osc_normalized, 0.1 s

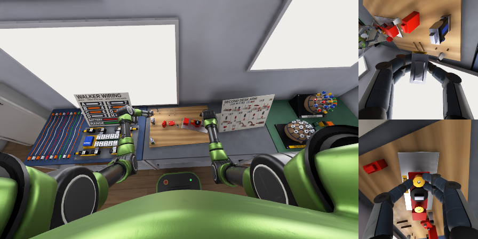R 552 -244 810, 0 0 -100, -97 23 0, 19, tips 0 -19 146, 12 16 147, -12 17 148. L 634 192 878, 25 -73 -64, 51 66 -56, 13, tips 0 15 145, 12 -15 146, -12 -15 146. Base. Camera 100 -5 1703, 49 -4 -87, -8 -100 0

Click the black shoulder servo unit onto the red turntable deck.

[0.000, 0.000, 0.000, 0.000, 0.001, -0.148, 0.96, 0.000, 0.036, -0.010, 0.000, -0.001, -0.013, 0.000, -0.015, -0.012, 0.000, 0.000, 0.000, 0.000, 0.000, 0.000, 0.99, 0.000, 0.000, 0.000, 0.000, 0.000, 0.000, 0.000, 0.000, 0.000, 0.000, 0.000, 0.000]
